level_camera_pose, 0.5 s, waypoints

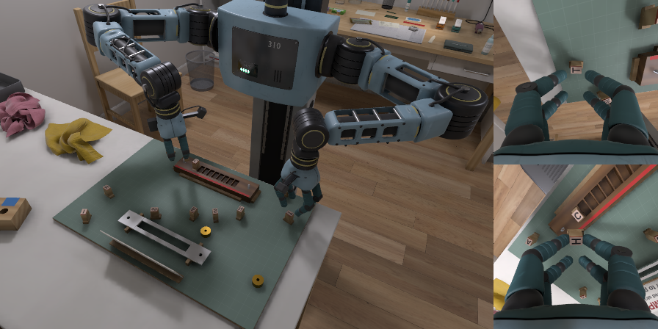R -167 560 673, 4 100 9, 34 7 -94, 15, tips 19 -15 131, 19 16 131, -19 12 130, -19 -12 130. L 142 595 533, 0 100 0, -77 0 64, 24, tips 19 20 131, 19 -20 131, -19 -20 131, -19 20 131. Base. Camera 659, 2 66 75, 100 -4 0
R458640418504600509534507406015t500500500i500500500m500500500r500500500 L535649383500600500423500564024t500500500i500500500m500500500r500500500 B500500500

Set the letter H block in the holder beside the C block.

R470640417488598515599512500013t500501500i500499500m500502501r500499500 L536649383499600501423499564024
